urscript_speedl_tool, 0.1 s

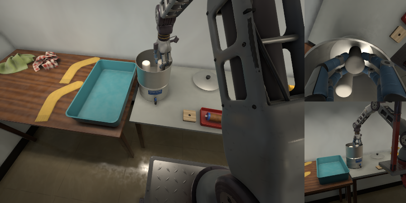R 56 480 611, 0 100 1, 46 1 -89, 27, tips 19 -22 146, 18 21 145, -18 21 146, -18 -23 146. Base. Camera 729, 0 82 57, 100 0 0

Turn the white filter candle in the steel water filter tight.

speedl(in_tool([0.000, 0.002, -0.005, 0.00, 0.00, 0.00]), a=5)
rq_move(229)
set_thumb([0.009, -0.081, 0.030])
set_index([-0.005, 0.114, 0.050])
set_middle([-0.005, 0.119, 0.050])
set_ring([-0.005, -0.126, 0.051])
set_base([0.000, 0.000, 0.00])
